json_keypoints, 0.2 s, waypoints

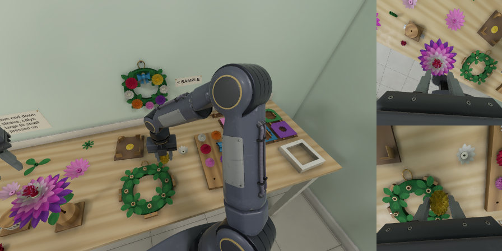R 445 -136 117, 0 -1 -100, -35 -94 1, 41. L 447 268 343, 0 0 -100, 20 -98 0, 36. Base. Camera 44 -37 723, 62 -33 -72, -47 -88 0
{"right": {"points": [445.6, -135.4, 236.8, 455.9, -107.5, 116.6, 434.5, -164.6, 117.0]}, "left": {"points": [447.6, 267.9, 462.7, 452.7, 240.3, 342.7, 441.6, 295.1, 342.6]}, "base": [0.0, 0.0, 0.000]}

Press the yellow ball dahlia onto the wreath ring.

{"right": {"points": [469.5, -107.3, 227.9, 479.6, -78.5, 108.1, 458.9, -134.2, 107.7]}, "left": {"points": [447.0, 267.5, 462.7, 452.7, 240.1, 342.7, 441.4, 294.8, 342.7]}, "base": [0.0, 0.4, 0.000]}
